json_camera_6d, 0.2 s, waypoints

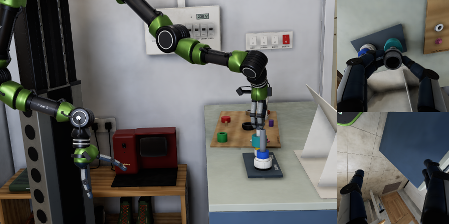R -216 240 1572, 60 78 17, 75 -62 23, 126, tips 0 -75 146, 12 74 147, -12 74 147. L 333 38 1638, 5 97 25, 45 -25 86, 34, tips 0 27 145, 12 -25 147, -12 -23 146. Base. Camera 1500, -5 -97 -26
{"right": {"position": [-0.216, 0.240, 1.572], "rotation": [-0.287, 0.011, 0.958, 0.750, -0.620, 0.231], "gripper": 0.126, "thumb": [0.000, -0.075, 0.146], "index": [0.012, 0.074, 0.147], "middle": [-0.012, 0.074, 0.147]}, "left": {"position": [0.333, 0.038, 1.638], "rotation": [-0.890, -0.070, 0.450, 0.453, -0.248, 0.856], "gripper": 0.034, "thumb": [0.000, 0.027, 0.145], "index": [0.012, -0.025, 0.147], "middle": [-0.012, -0.023, 0.146]}, "base": [0.000, 0.000, 0.000]}

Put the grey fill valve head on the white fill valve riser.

{"right": {"position": [-0.216, 0.240, 1.572], "rotation": [-0.287, 0.010, 0.958, 0.750, -0.619, 0.231], "gripper": 0.126, "thumb": [0.000, -0.075, 0.146], "index": [0.012, 0.074, 0.147], "middle": [-0.012, 0.074, 0.147]}, "left": {"position": [0.332, 0.040, 1.637], "rotation": [-0.669, -0.157, 0.726, 0.741, -0.207, 0.638], "gripper": 0.018, "thumb": [0.000, 0.011, 0.141], "index": [0.012, -0.011, 0.143], "middle": [-0.012, -0.013, 0.143]}, "base": [0.000, 0.000, 0.000]}
